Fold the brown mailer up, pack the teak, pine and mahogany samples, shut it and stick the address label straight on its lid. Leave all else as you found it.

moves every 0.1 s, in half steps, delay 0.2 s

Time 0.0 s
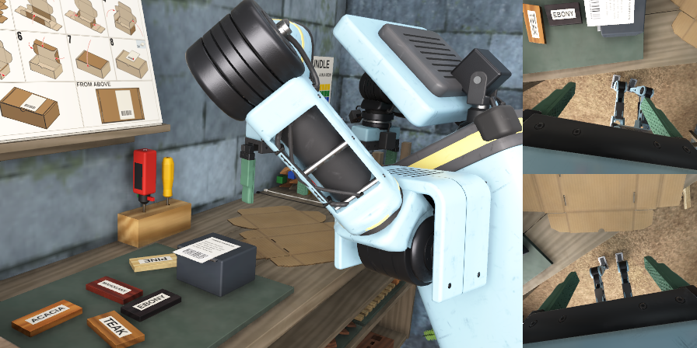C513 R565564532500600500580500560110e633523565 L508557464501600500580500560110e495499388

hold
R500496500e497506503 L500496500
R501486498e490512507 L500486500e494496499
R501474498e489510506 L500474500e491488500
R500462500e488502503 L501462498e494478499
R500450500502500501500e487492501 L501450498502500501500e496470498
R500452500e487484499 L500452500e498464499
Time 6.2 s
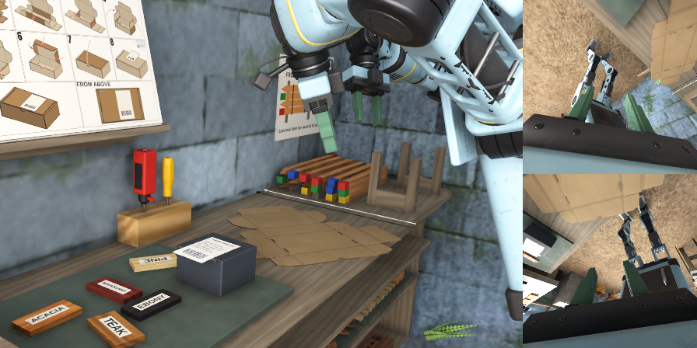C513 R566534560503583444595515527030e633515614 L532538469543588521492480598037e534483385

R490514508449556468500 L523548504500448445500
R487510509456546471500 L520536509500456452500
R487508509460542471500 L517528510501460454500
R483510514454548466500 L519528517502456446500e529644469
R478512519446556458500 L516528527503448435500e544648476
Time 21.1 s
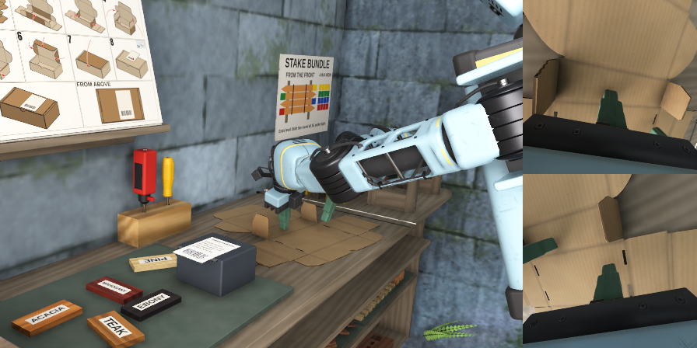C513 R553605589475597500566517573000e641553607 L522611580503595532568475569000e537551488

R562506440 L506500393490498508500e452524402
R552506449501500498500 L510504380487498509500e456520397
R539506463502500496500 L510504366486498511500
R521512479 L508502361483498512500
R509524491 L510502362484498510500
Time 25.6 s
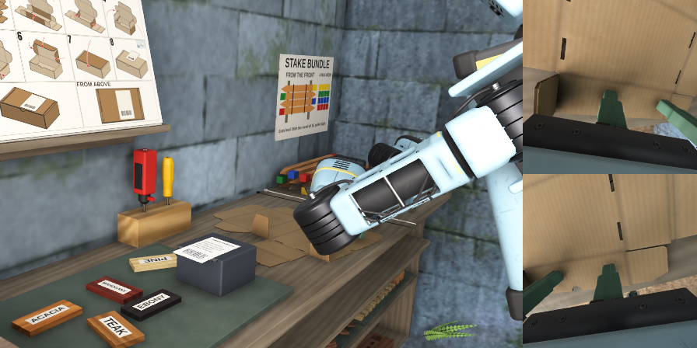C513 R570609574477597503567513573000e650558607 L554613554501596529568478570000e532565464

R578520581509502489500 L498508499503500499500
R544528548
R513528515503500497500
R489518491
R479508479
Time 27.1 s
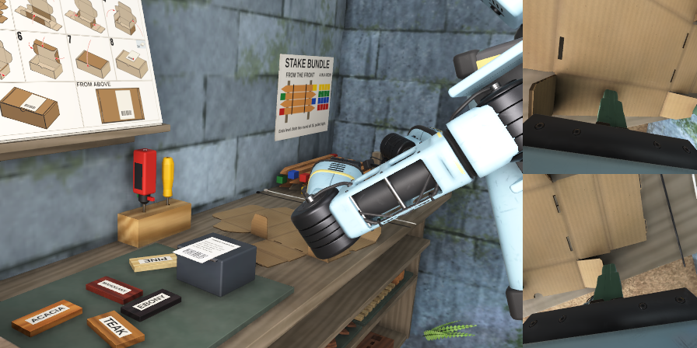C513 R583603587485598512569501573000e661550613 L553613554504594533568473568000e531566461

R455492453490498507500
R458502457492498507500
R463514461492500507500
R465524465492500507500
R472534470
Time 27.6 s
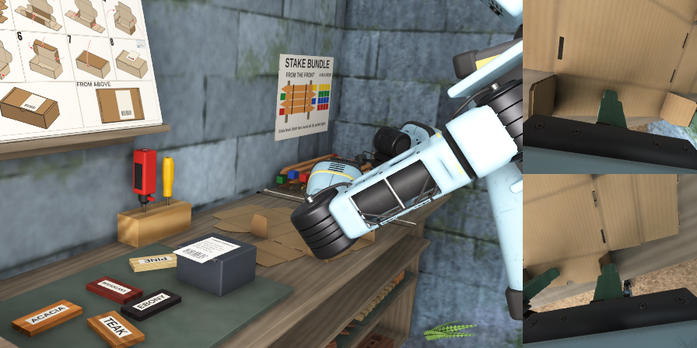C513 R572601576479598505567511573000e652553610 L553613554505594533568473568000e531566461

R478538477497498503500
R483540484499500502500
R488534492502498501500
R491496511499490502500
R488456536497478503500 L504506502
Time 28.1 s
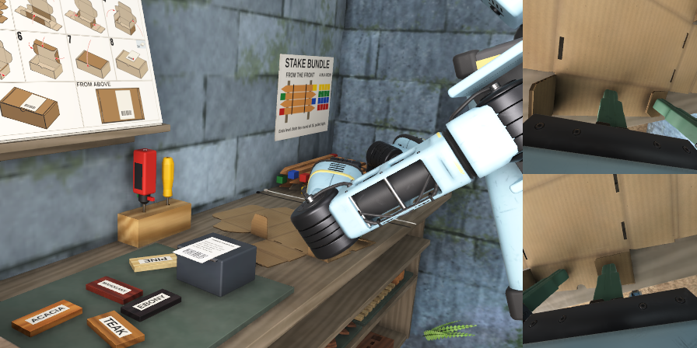C513 R567610571476597503566514573000e648559606 L553613554505594533568473568000e531566461

R473440560504454502500e498446530 L504496502
R455438572513428501500e481438527 L501486503500504500500
R445444574519416502500e470442517 L492482507500526504500
R441456572522412501500e463448510 L483484512500550511500
R437476577522416501500e457454503 L477486518498570514500
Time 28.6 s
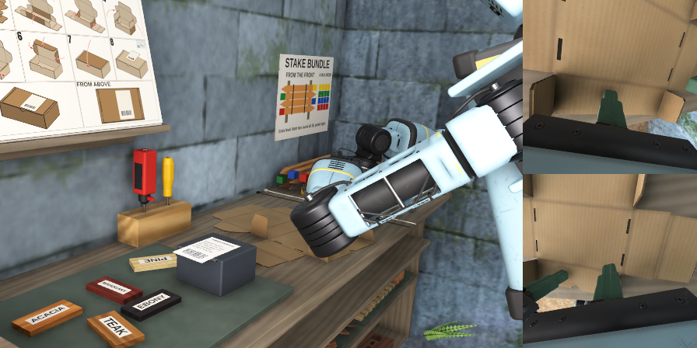C513 R558596586474597498523508597000e645546611 L553611554506594532573474563000e530564462

R434492584520420500500e451464496 L472486523498582519500
R434502584520424500500 L473488530501584518500e487452538
R436506579518428499500 L479494532502582516500e495456541
R440506574517434501500 L481496537504580515500e504462546
R454506558514450502500 L482502545507582514500
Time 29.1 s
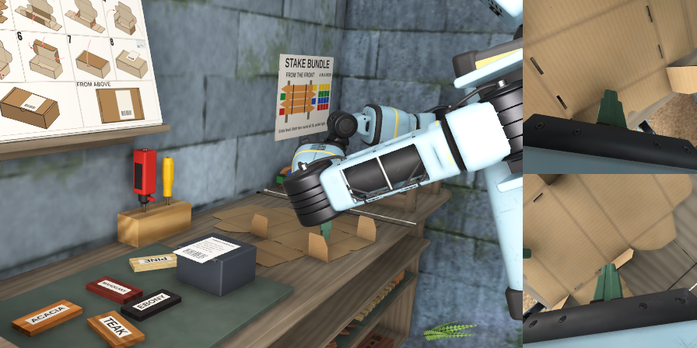C513 R541593607476597498453490587000e631537609 L546608561513596525599488497000e526552471

R466504542511464500500 L484504550507584514500
R480504524506478501500 L488504545506572511500
L492502533505554509500
R499502502 L494502519504532506500
hold
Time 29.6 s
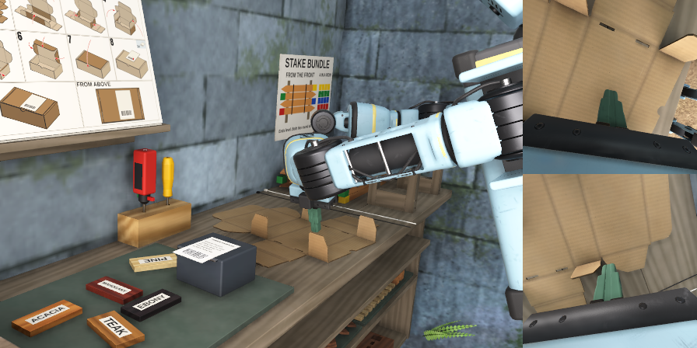C513 R533594617476597499429483569000e622535604 L542609572518596519579498439000e531547483

hold
hold
hold
hold
hold
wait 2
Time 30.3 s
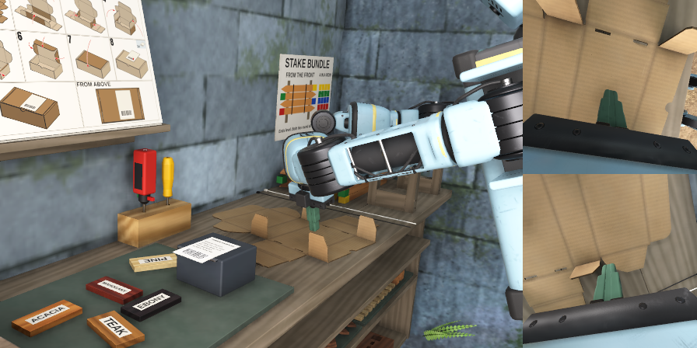C513 R533594617475597499430483569000e622535604 L542609573518597519573500432000e533546486

L502500501500500500540
L502500501500500500540
L500500500500500500540
L500500500500500500540
L500500500500500500540
L500500500500500500534
hold
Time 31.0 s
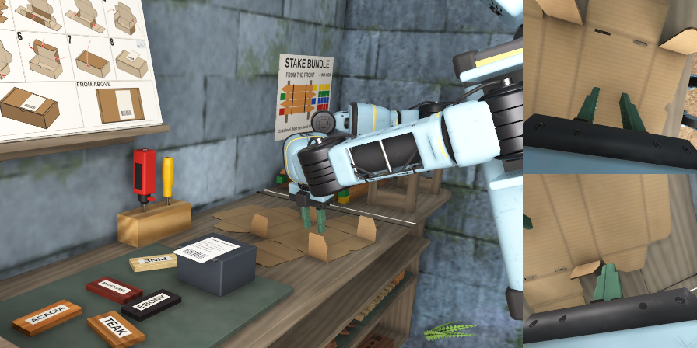C513 R533594617475597499430483569000e622535604 L542609573518597519573500432042e533546486

hold
L499504497
L497518497
R498510499 L495528496
R495538498 L496528498
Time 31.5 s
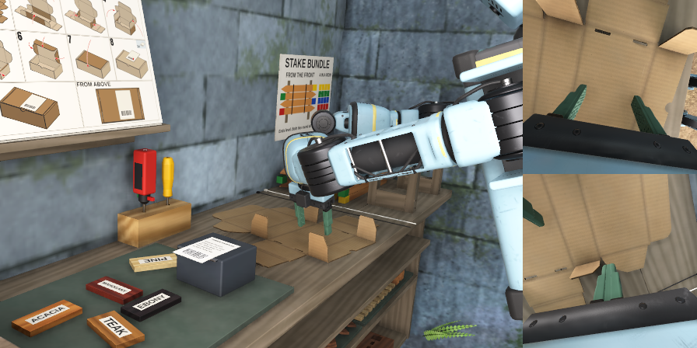C513 R533594617475597499430483569000e622535604 L542609573518597519573500432076e533547486

R495562498500498500500 L498522499
R498568495 L500518500
R502556495 L500522500
R504532495 L500526500
R506508496 L500530500
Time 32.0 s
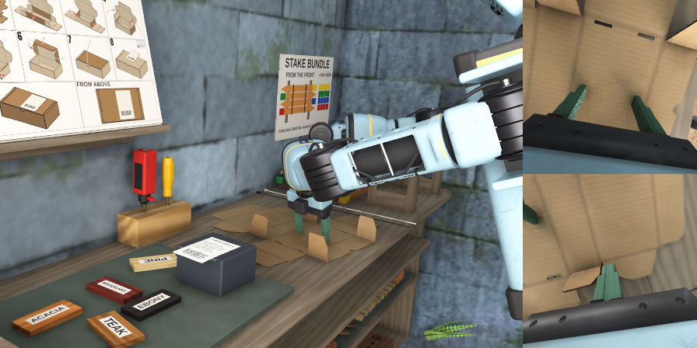C513 R532606616475597499429483568000e620542600 L541614573518596519573500432076e535548486

R510502493
R510498492
R513492491
R514486489
R517480486499500497500
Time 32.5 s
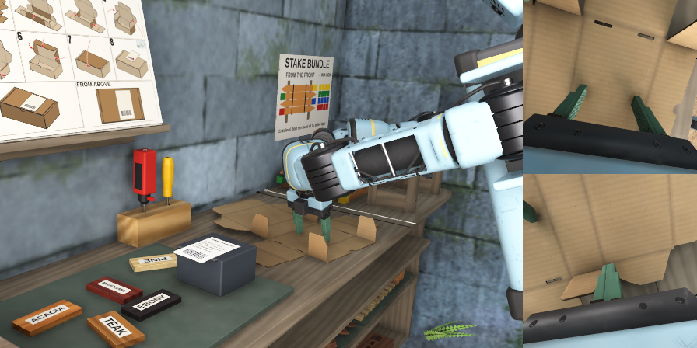C513 R533606615474597499429482568000e623542602 L541614573518596519573500432076e535548486

R519476482
R522478479e520484518
R524482476496500494500e519486515
R528486473493498492500e518492515
R533492471491498491500
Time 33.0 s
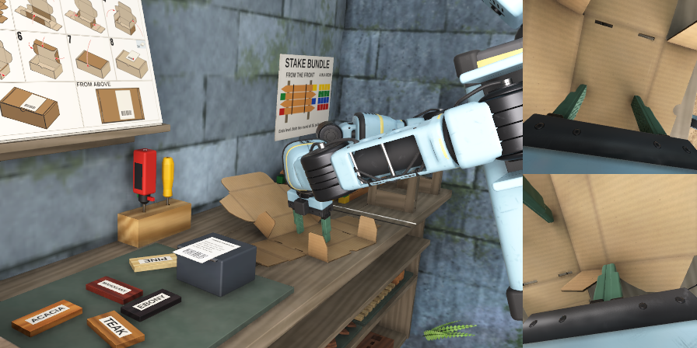C513 R537600612474597500430481568000e628539607 L541614573518596519572500431076e535548486

R536498468492500490500
R540504465492500490500
R540514465490498489500
R535520470492498490500
R528520477
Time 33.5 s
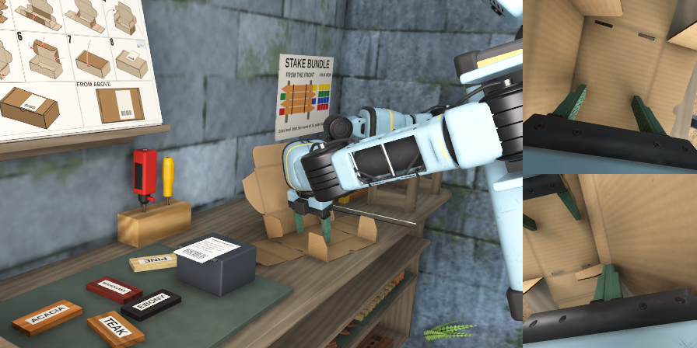C513 R545596604479598495429488569000e634539610 L541614573518596519572500431076e535548486

R520518485
R509506495
R499492502496500494500
R500480500
R512478488
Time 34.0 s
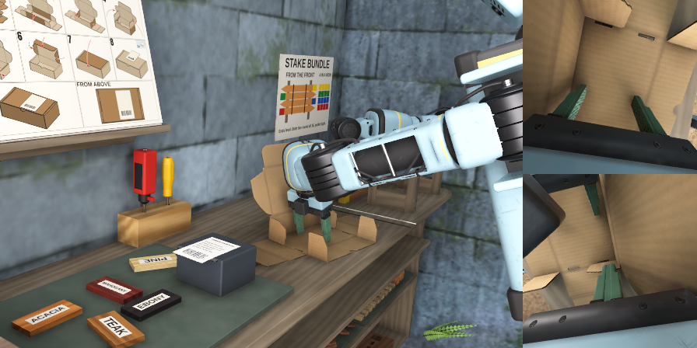C513 R550597600481598493428491569000e636539611 L541614573518596519572500431076e535549486

R535488470
R558500449500500500500e547498517
R580506429e560502518
R594508413500500500500e565506516
R600508409500500500500e560510512
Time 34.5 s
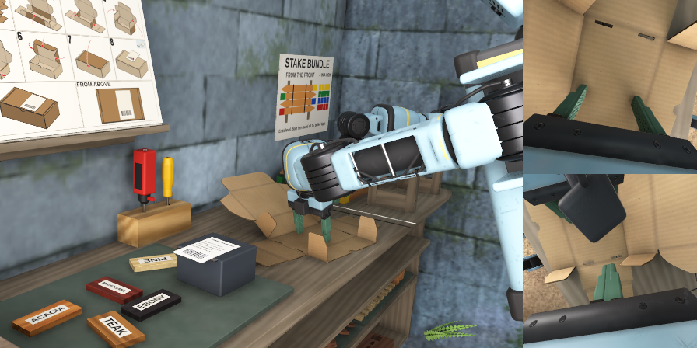C513 R557593593482598493428492569000e641538613 L541614573518596519572500431076e535548486

R593506415500500500500e550510507
R569506435500500500500e533508504
R542504460
R518504484
hold
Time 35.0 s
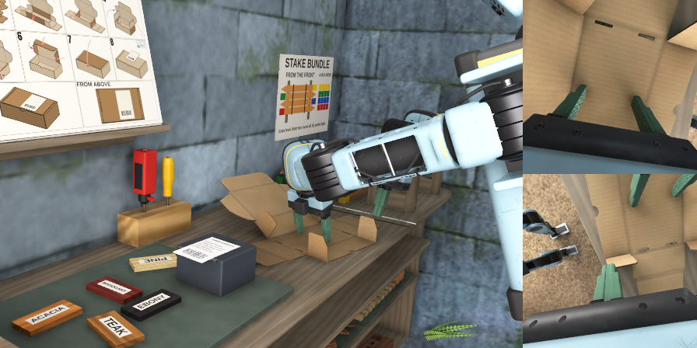C513 R582594570481598494428491569000e656540616 L541614573518596519572500431076e535548486

hold
hold
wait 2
R496504505
hold
R496504505
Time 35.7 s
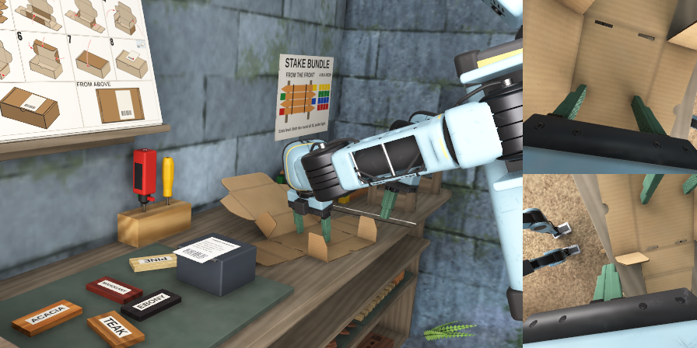C513 R583594568482598493428491569000e656540616 L541614573518596519572500431076e535548486

hold
hold
R499532497500502500500
R500562491500504500500
R498574495
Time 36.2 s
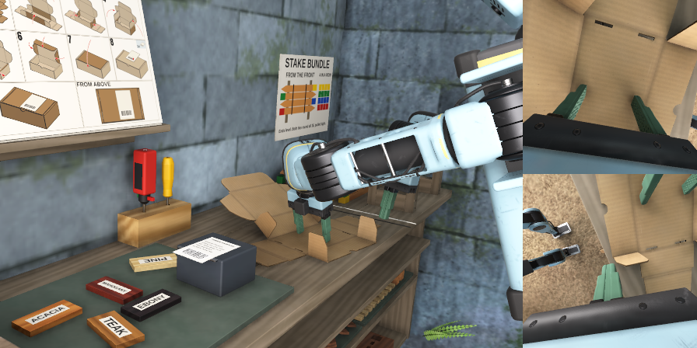C513 R583595569482598493428491569000e656540616 L541614573518596519572500431076e535548486

R496564505
R493538510
R491512509
R490496508
R490492508
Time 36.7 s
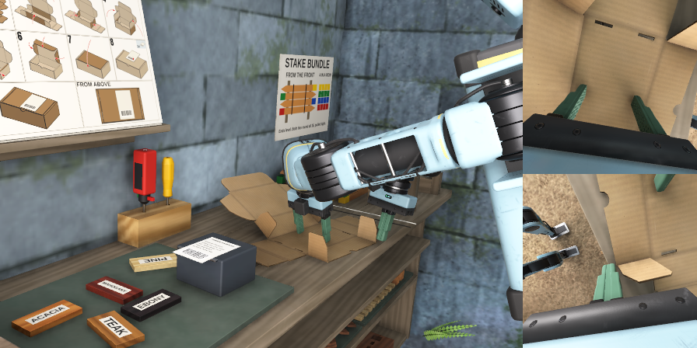C513 R582610568482598494429491570000e656547613 L541614573518596519572500431076e535548486

R491488511
R487480514
R483476519
R479476521
R476476524500500500500
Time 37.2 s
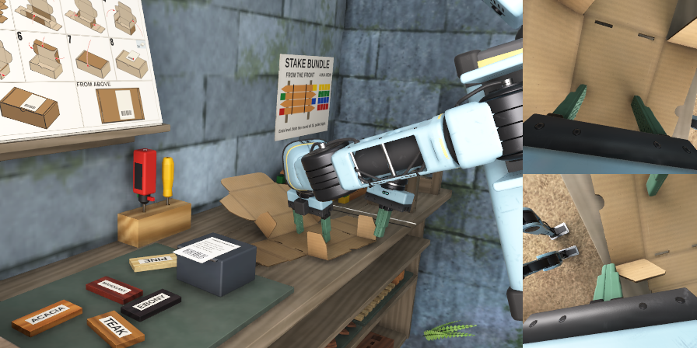C513 R581606570482598493429492570000e655546614 L541614573518596519573500431076e535548486

R472478527498500499500
R469480530495500498500
R465484535494500495500
R460490539494500493500
R457500542493500492500e469488497
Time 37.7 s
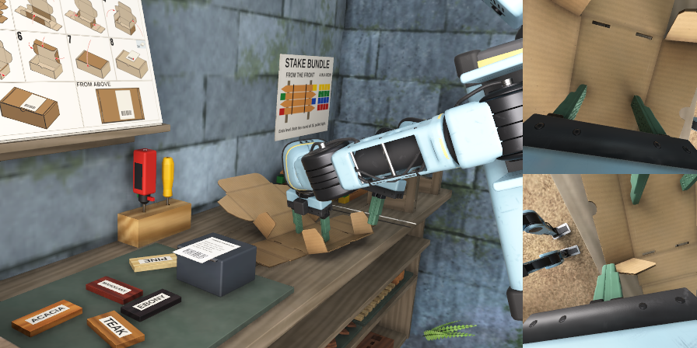C513 R576599574485598490428497570000e652542615 L541614573518596520573500432076e535548487

R460510541493500492500
R466518537493500492500
R476524529496500494500
R486526522 L502526495
L502506495
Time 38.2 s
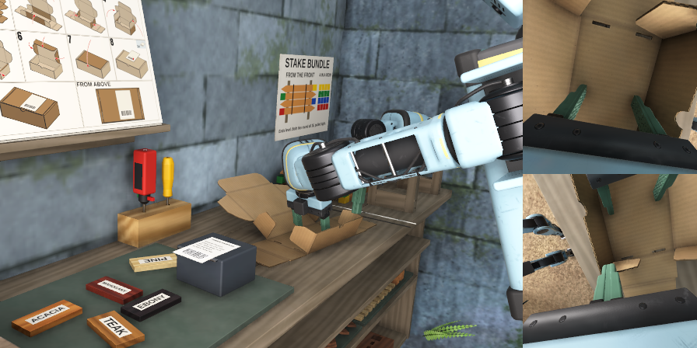C513 R566596583491598482428506569000e644540614 L541614573518596520573500432076e535548487

L505480494497504501500
R506520501 L504446495e477472492
L501418498502504501500e473458492
L509424491
L518440484
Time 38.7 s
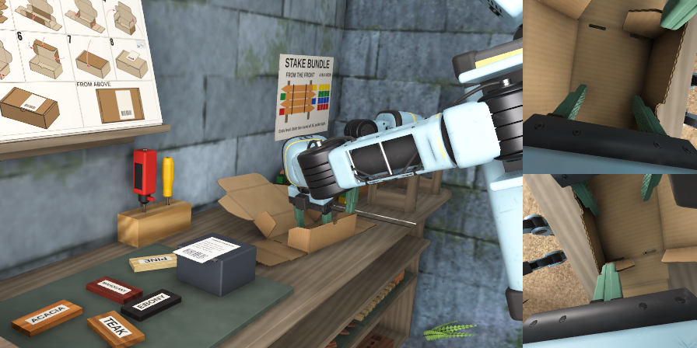C513 R564597585491598483428506569000e644540614 L541606572518597519572500431076e531544485

L528472473496500498500
L531500470
L522534481495500496500
L506558496496500494500
L495566506494502493500
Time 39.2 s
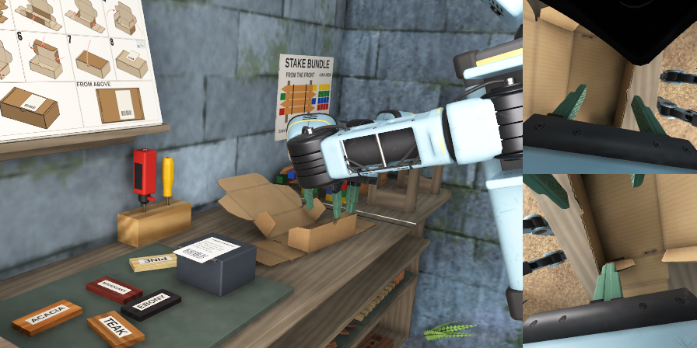C513 R564597585491598483428505569000e644540613 L547596566518597518572499430076e527543480

L491564509494502495500
L494552508
L496540505
L497528503
L499522502
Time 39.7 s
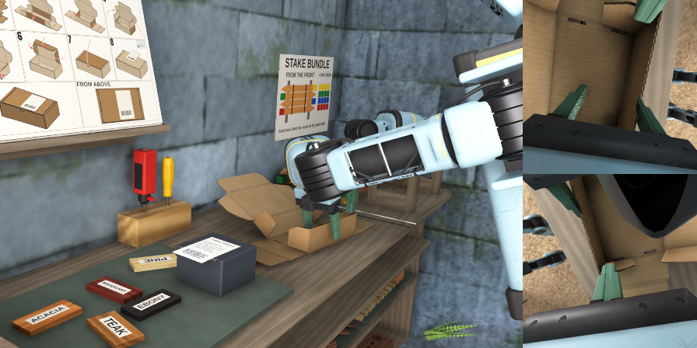C513 R564597585491598483428505569000e644540613 L547612567523596514571493430076e533549483

L497520501
hold
L497518501497500497500
hold
hold
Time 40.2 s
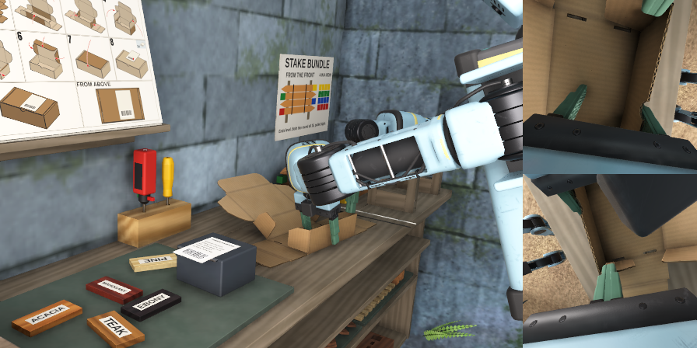C513 R564597585491598483428505569000e644540613 L546613568522596515571495430075e533550483

R505498498498498495540 L497524501
R502480501500498496540 L497528501
R481476518502500501540
R459486537502498505540
R440492554506498507540
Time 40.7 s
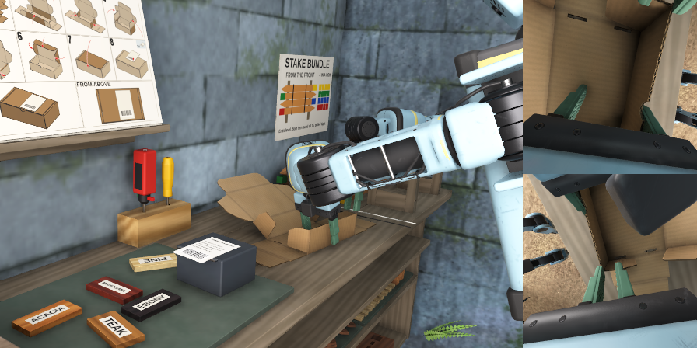C513 R565594585492598484428506569026e643539614 L546613568521596516571496430075e533550483

R428494566507498508532
R425500569509496509500
R428508566508496510500e454488481
R447516551506498507500e464494484
R466526533503500503500
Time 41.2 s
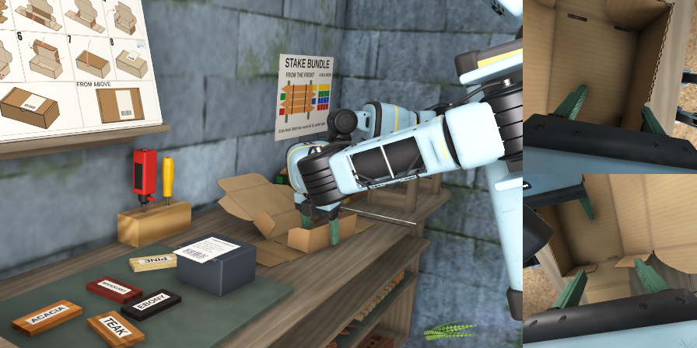C513 R547592602485598490426496567080e631536610 L546613568521596516571496430075e533550483

R484540515
R495544506
R506538496502500501500
R514522489
R518502484497500497500
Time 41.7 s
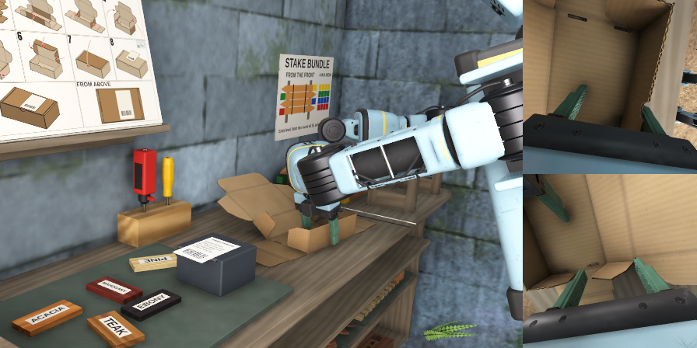C513 R543601605483598491426493567080e628540607 L546613568521596516571496430075e533550483

R522492479493500492500
R528492477490500489500
R528494477489498486500
R530500478491498487500
R530504476493500490500 L499528497
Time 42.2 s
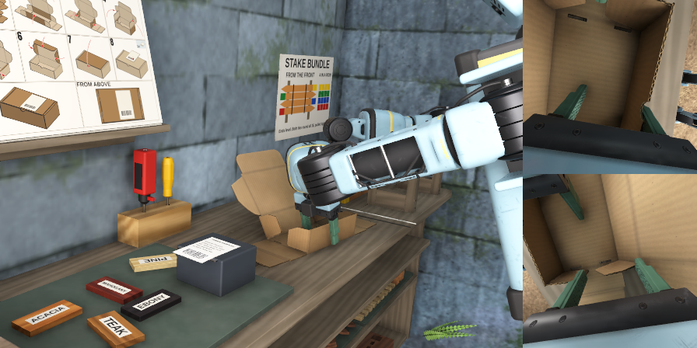C513 R548597601486598488426498567080e632539609 L546613568521596516571496430075e533550483

R530510476494500493500
R528516477
R523522484498500499500e521504507
R516528490504500502500 L501524498
R512528492501500498500 L501508498
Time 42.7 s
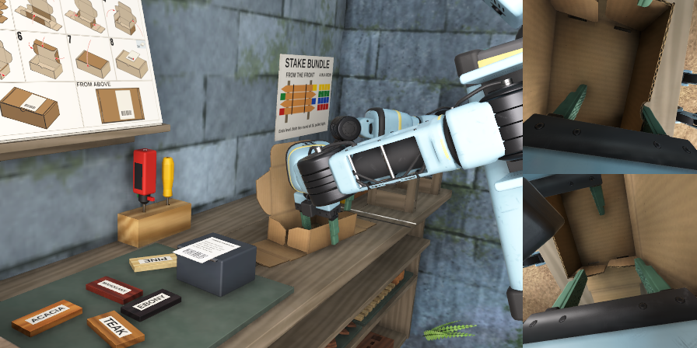C513 R555597595488598486425500566081e637539611 L546613568521596516571496430075e533550483

L499488497e494486504
L494468493496498498500
R507528494499500497500 L490450489502496505500
L485438484505496509500
L481432483506494511500
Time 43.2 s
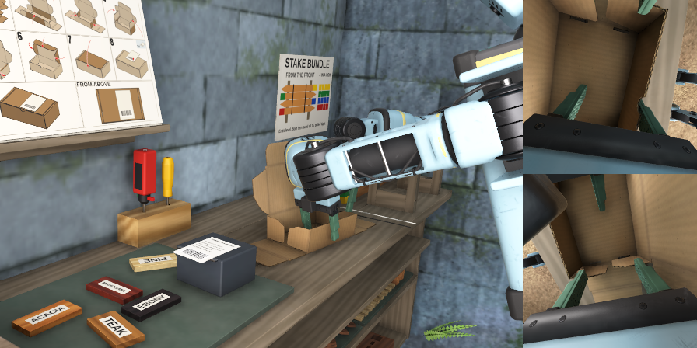C513 R555597594487598487425499567079e638539612 L545607567519597516572497431076e529546481

L484444486504494511500
L491464491501496507500
L495484496
L498494499500500500500
hold
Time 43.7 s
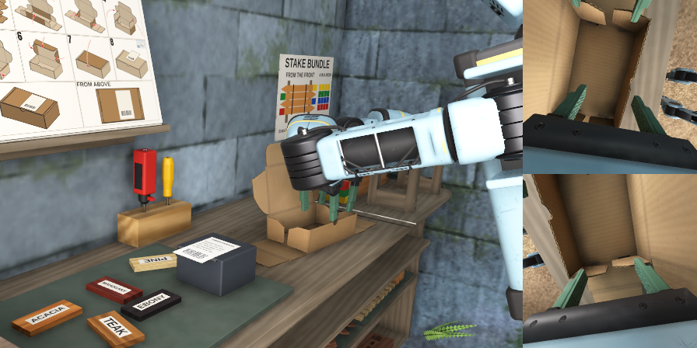C513 R555597594487598487425499567079e638539612 L542595563511597520575505434076e524541476

hold
hold
hold
L498504504
hold
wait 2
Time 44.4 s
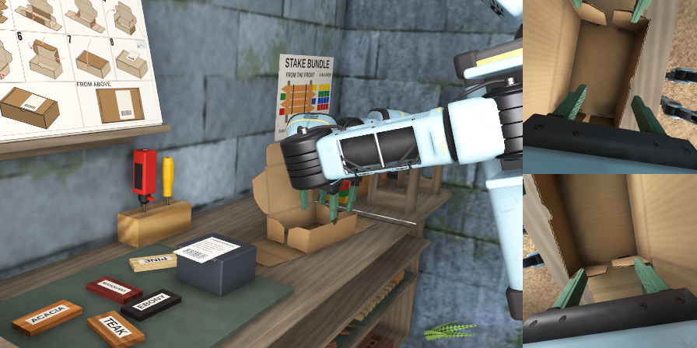C513 R555597594487598487425499567079e638539612 L542595563511597520575505434076e524541476

R507534494499500497481 L478490475496492500460
R507540494 L454482446490480502460
L427484423487454499460e464484438
L412496412484432493460e465490427
R506536496 L404504411483418490460e472496426
L408510417483412488471e480502432
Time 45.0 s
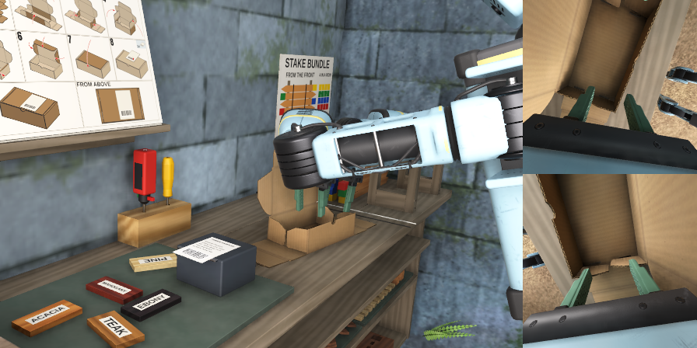C513 R555597594487598487425499567062e638539612 L531592551507599516589501454036e517538463

R509536500 L412524427487410490500e487508441
R512536503 L415544440489408491500e494518451
R513536506 L416560453493408490500e501524463
R515536507 L422568465496412494500e505528474
R515536507 L438558477497432497500e507522485
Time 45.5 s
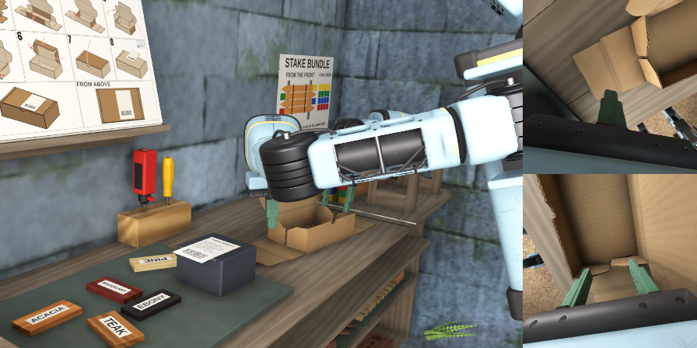C513 R556597594487598487425499567062e639539612 L507598531506599509593491536000e514542448

L459544488499454497500
L476536505504476502500
L492538518510492502500
L504522526520500496500
R507536499 L513504525530502487500
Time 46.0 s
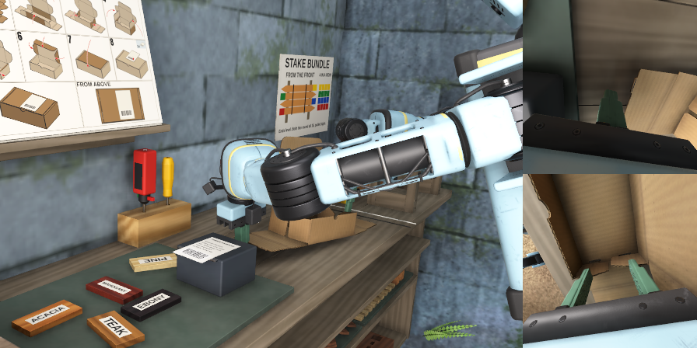C513 R557597595486598487425499567062e640539612 L495612526504599512566488574000e516547447

R503536497 L517486521539502487500
R502536495 L516472518545500487500
R501536492 L519460522549500485500
R500536491 L526454525548502480500
L531452525545504478500e511518461
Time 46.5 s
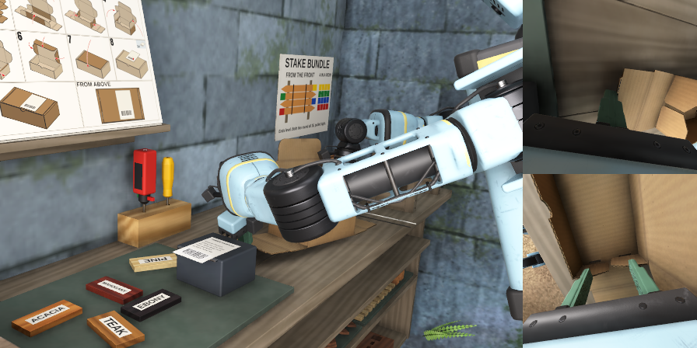C513 R556597595487598487425499567061e639539612 L499610531512591539564462567000e517552438

L530454522538504478500
L518472515523504484500
L506492507508502493500
hold
hold
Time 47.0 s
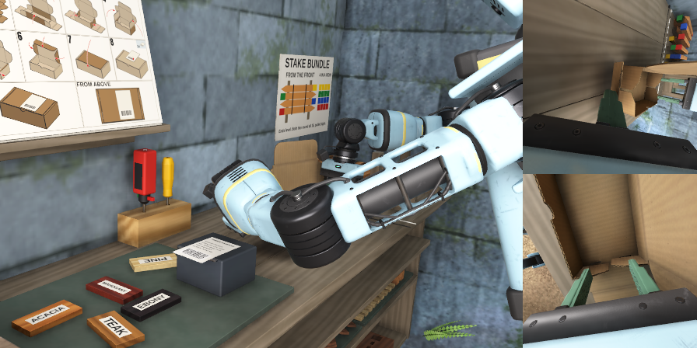C513 R556597594487598487426499567062e638539612 L506598536528567568556431546000e520556428

hold
L492510503500500500540
L489512504500500500540
L505500518503500497540
L524484535507502494540
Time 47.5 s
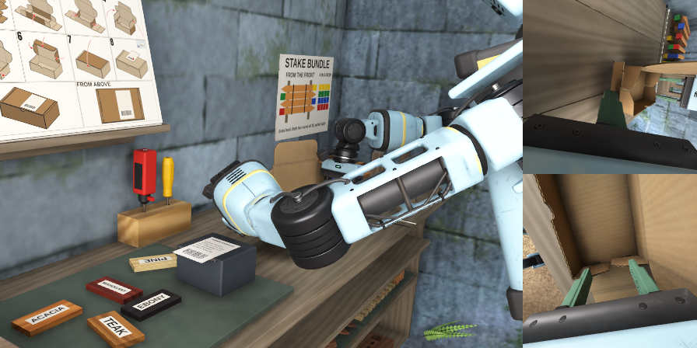C513 R556597594487598487426499567062e638539612 L505599536528567568555430546000e520557429

L540478549507502494540
L545480555505502494530
L549490557504502495500
L549498557503500497500
L553512548503498499500e507510527
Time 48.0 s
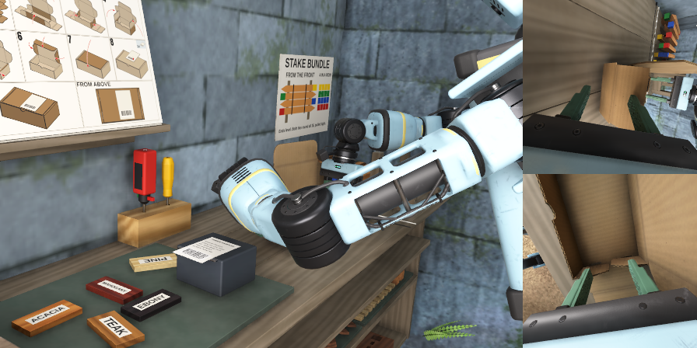C513 R555597594487598487425499567061e638539612 L513595547532562571552425541072e522559436

L552520536502498501500
L535516520
hold
hold
hold
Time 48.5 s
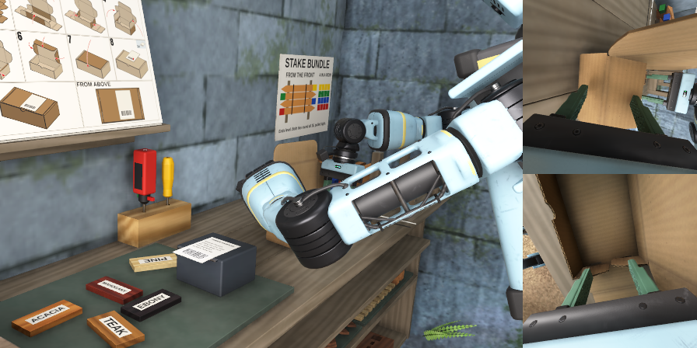C513 R555597594487598487425499567061e638539612 L525597556531560573552424540072e523561440

L499506506495500506478
L500510509489496515500
L502514510473492530500
L503520508457488542500
L502522510450486548500
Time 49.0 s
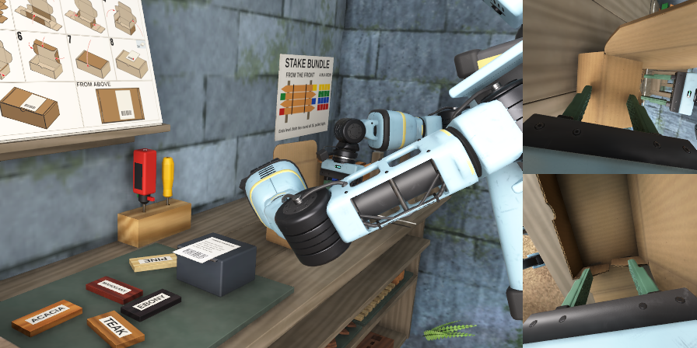C513 R555597594487598487425499567061e638539612 L525597557528564572555428543053e523560441

L500524511452486548500
L495524511461486548500
L488528512472486547500
L475534517487488544500
L462536520498490543500
